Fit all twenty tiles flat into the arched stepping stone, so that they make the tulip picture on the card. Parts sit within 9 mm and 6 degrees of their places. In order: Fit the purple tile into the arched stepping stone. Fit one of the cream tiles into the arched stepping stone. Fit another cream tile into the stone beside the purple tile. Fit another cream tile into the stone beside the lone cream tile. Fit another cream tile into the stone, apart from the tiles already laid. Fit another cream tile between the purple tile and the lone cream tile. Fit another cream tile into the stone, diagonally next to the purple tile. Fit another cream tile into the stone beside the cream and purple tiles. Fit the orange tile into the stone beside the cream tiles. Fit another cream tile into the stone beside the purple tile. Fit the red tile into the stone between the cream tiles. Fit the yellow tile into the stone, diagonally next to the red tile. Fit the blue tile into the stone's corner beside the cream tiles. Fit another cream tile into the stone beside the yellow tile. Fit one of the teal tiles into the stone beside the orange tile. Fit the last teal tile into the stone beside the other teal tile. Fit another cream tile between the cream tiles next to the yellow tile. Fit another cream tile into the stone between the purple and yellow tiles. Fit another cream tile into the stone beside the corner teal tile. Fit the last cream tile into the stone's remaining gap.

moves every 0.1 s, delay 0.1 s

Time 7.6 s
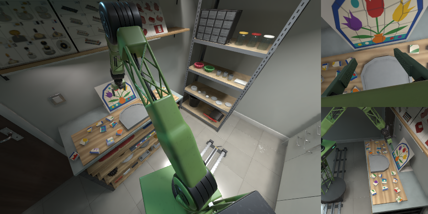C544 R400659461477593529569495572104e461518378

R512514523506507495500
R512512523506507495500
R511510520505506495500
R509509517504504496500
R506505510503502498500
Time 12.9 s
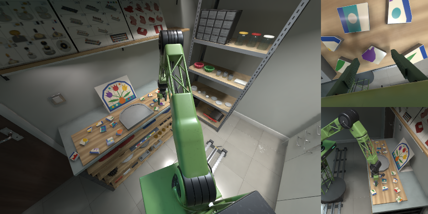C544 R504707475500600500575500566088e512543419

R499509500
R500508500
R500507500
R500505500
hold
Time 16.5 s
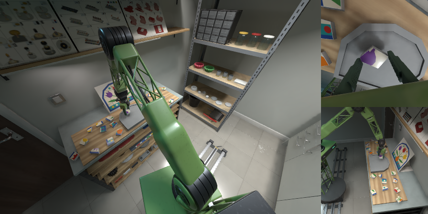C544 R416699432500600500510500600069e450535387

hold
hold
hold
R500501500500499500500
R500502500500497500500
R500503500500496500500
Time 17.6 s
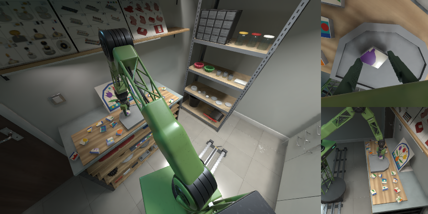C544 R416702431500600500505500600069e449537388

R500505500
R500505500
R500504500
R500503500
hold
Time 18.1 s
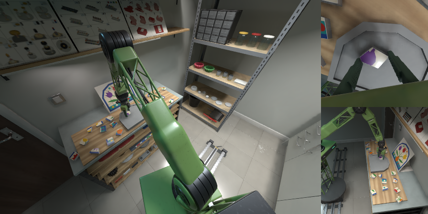C544 R415705432500600500505500600069e448539389

hold
R500494500
R500488500
R500487500
R500490500
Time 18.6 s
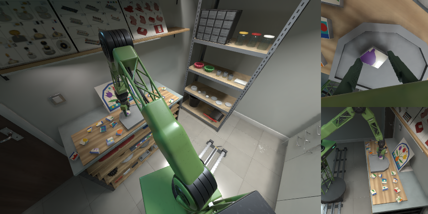C544 R415701432500600500505500600069e449536388

hold
hold
hold
hold
hold
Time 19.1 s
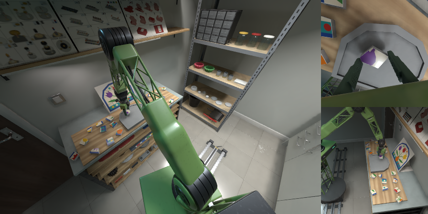C544 R415700431500600500505500600069e449535387

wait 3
R500501500
R500503501
R500504501
R500505500
R500505499
R500505500
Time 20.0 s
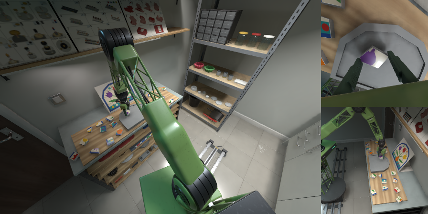C544 R415701432500600500505500600069e449536388

R500505500
R501506500
R500506500
R500504500
R500502500
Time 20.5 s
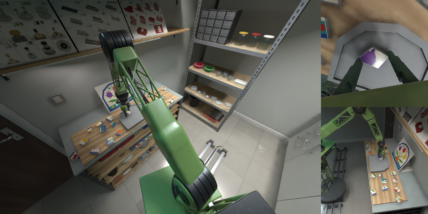C544 R416705432500600500505500600069e448538389

R500500500
hold
hold
hold
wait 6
R500501500500500500510
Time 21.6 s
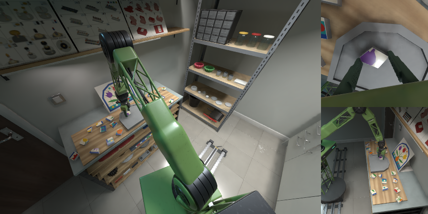C544 R415705432500600500505500600069e448539389

R500501500500500500507
hold
hold
hold
hold
R501494500
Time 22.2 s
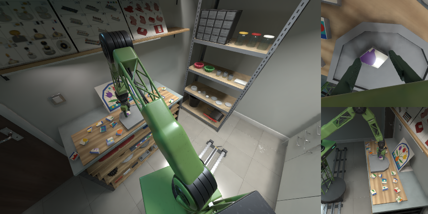C544 R415705432500600500505500600076e448539389

R504488502
R515484509
R527486518500500500487
R538491525
R544496528500501500500
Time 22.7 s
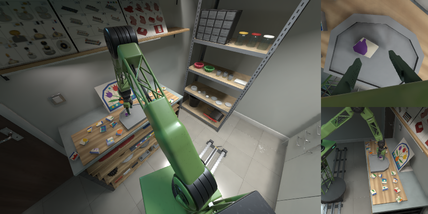C544 R424699437500600500505500600071e454534390

R546499530
R546500530500501500500
R547500530500501499500
R547500530500501499500
R546500530500502500500
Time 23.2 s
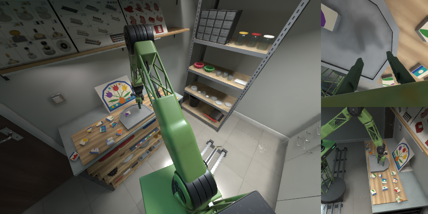C544 R449698453500600500507500600063e472534400

R546501530
R545505529
R540510526500501499500
R528517518
R515521510500501500500
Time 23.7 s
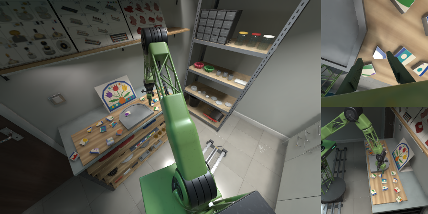C544 R474703469500600499509501600063e491540412

R506516504
R502509501
hold
hold
R500500500
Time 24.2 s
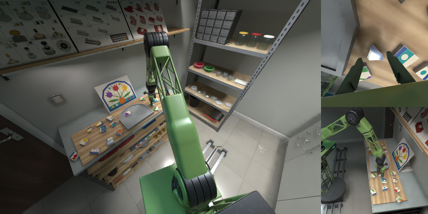C544 R475707470500600499510501600063e492544415

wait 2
R499503500500501500500
R499507500501502500490
R499509500
R500508500500500500500
R500507500
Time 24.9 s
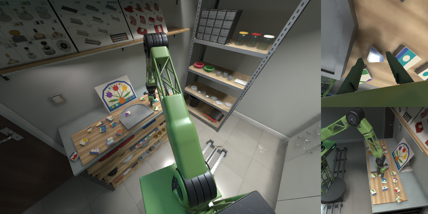C544 R475710470500600500512500599053e491546417

R500505500
R500502500
R500501500500500500480
hold
hold
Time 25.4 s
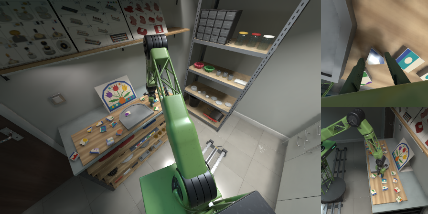C544 R475712470500600500511500599050e491547417

hold
hold
hold
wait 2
R500494500
R500487500
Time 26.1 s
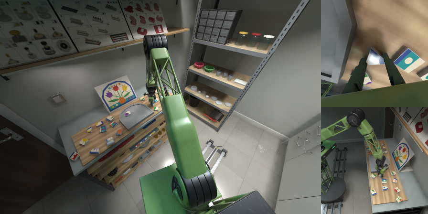C544 R475712470500600500511500599044e491546417

R496475499500501500500
R489467498
R474469495500502500500
R460478492500504500500
R450490490500504500500
